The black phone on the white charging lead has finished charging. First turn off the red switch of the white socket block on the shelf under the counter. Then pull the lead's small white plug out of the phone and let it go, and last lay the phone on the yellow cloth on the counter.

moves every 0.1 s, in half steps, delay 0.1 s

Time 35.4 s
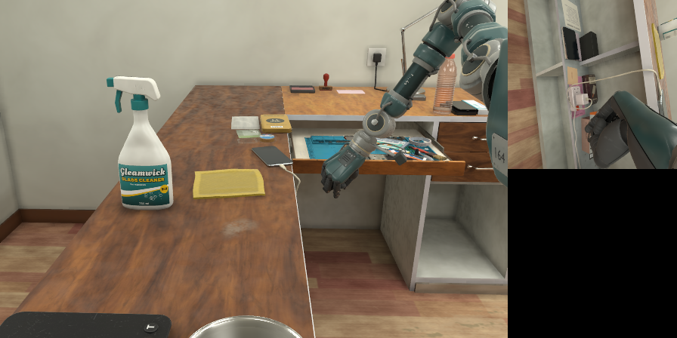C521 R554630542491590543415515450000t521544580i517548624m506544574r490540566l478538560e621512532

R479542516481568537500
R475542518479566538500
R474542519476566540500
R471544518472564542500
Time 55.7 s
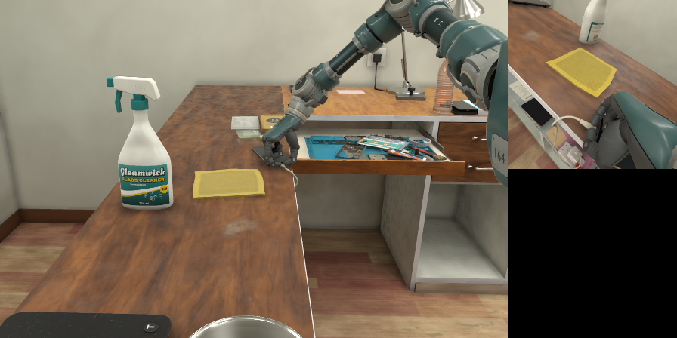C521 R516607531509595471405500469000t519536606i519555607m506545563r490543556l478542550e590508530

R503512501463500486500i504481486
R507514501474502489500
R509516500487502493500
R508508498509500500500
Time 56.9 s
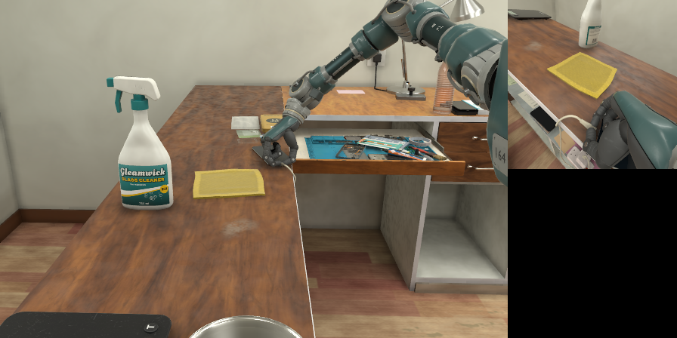C521 R515606531512590459405499468000t519536606i519552605m506546562r490543554l478542550e588513532

R509516500489502492500
R508508498508500498500
R507498496522500504500
R507500496532500508500
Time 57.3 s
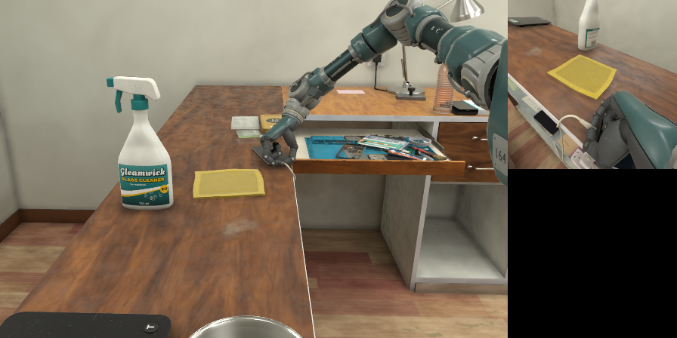C521 R516606531513590459405499469000t519537606i519552605m506545563r490543555l478542550e588515532

R504502495530500509500
R504508495507500501500t501519487i503486491m500501499
R503512496480500492500t501515490i502489494m500501498r500501499l500501499
R503514501464500487500t501512492i502492495
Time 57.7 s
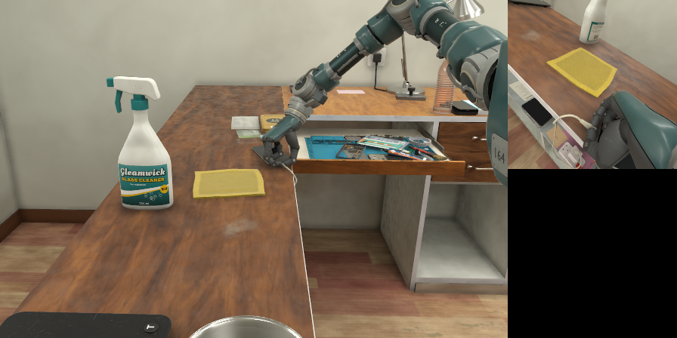C521 R516607531510594468405500469000t519536606i520552605m506545562r490543555l478542550e590511532

R504514500462502488500t501515491i502490495m500499500l501500500e476560510
R507514501474502489500t501517489i502488493m500500501r500500501l501499501e483544507
R509516500489502492500t501520487i503486491m500500501e492520502
R508508498508500498500t502522485i503484489
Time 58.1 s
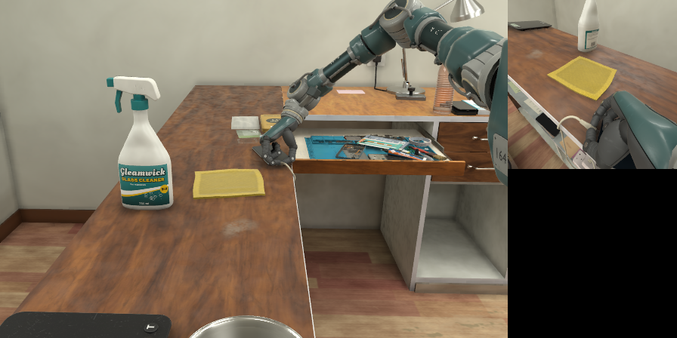C521 R515606530514588454405498469000t518536606i520553605m506545562r490543553l478542550e587517532

R510498497522500504500t503523483i504483488
R507500496532500508500
R504502495530500509500r500500501
R502508495507500501500t501518487i503485490
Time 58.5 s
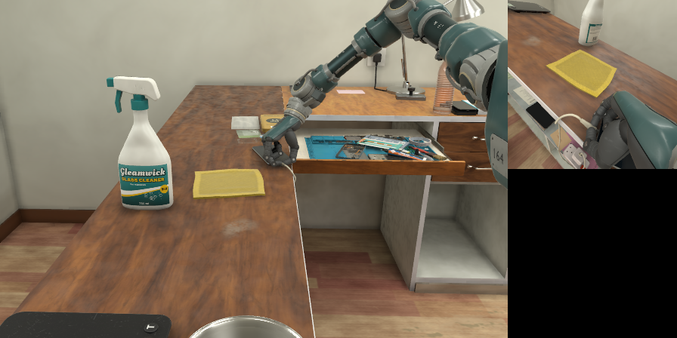C521 R516607531509595470405499469000t519537606i519553605m506545562r490543555l478542551e590511531

R504512498480500492500t500514491i502489494m500500499r500501499l500501499
R503514501464500487500t500511493i502491495
R505512502462502488500t500514492i502489494
R508516502474502489500t502517489i503487492m500500501r500500501l501499501
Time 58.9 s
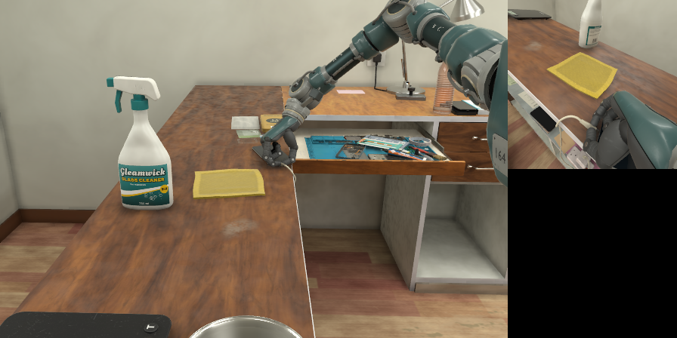C521 R515606530513590459405499468000t518537606i519553605m506545561r490544553l478543550e589514532

R510518502t502519486i503485490
Rt503521484i504484488r500500502
Rt502522483i504483487
R511520499t502522484
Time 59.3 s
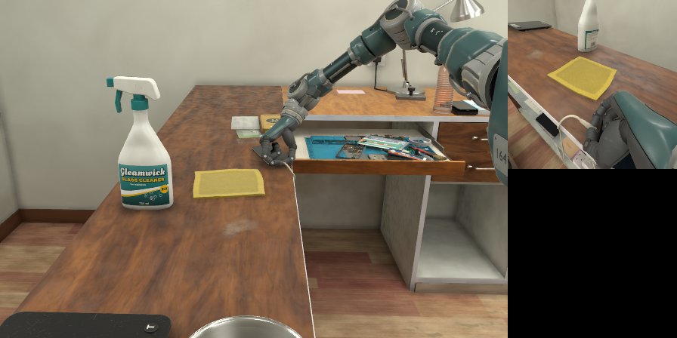C521 R515606531514588454405498469000t519537606i519553605m506545562r490542554l478542550e588518533

Rr500501502
hold
hold
hold
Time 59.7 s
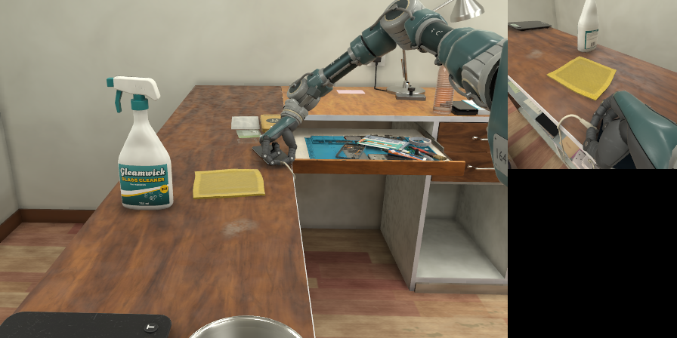C521 R515606531513588454405498469000t519537606i519553605m506545562r490542554l478542550e588518533

hold
hold
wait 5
R510510493500500496500
R510502488508500498500
